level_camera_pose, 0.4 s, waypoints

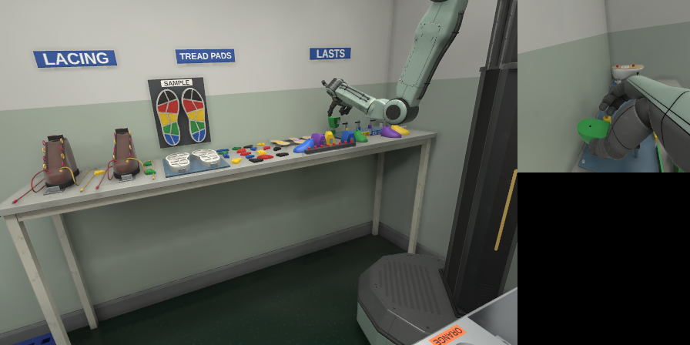R 435 155 1507, -18 72 67, 93 -9 35, 60, tips 19 17 148, 30 96 150, 8 96 150, -13 48 79. Base. Camera 1111, -2 31 95, 100 7 0
R609539627482572567593491535060t500500500i500500500m500500500r500500500 B500500500

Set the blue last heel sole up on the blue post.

R609538619479574564573468561063t500498500i500502500m500501500
